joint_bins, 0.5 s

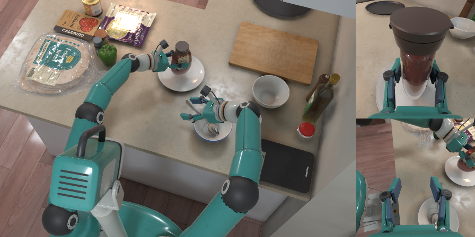R joints -1 21 92 39 63 82, 524 -82 1151, 14 81 -57, 99 -17 0, 60. L joints -2 68 42 56 39 89, 804 26 1022, 60 -71 -37, -76 -65 1, 51. Torso joints 554. Camera -129 -218 2321, 46 12 -88, 30 -95 2

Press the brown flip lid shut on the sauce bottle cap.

128 128 128 128 128 128 159 127 131 123 123 126 136 105 128
